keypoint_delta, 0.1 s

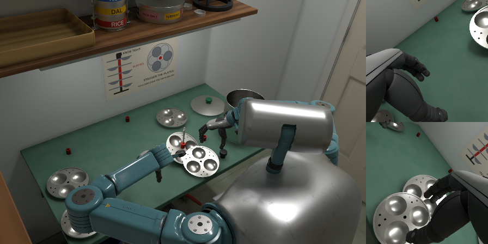R 173 895 1005, -6 100 -7, -91 -2 42, 69, tips 15 5 125, 21 89 125, 4 89 125. L -61 914 847, 11 99 10, 64 0 -77, 70, tips 15 -4 124, 21 -89 125, 4 -89 125. Base. Camera 1042, 4 62 78, 100 -6 0

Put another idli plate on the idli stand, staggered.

R492518495512500515494500493t500500500i500500500m500500500 L464523475498500507498500496t500500500i500500500m500500500 B500500500
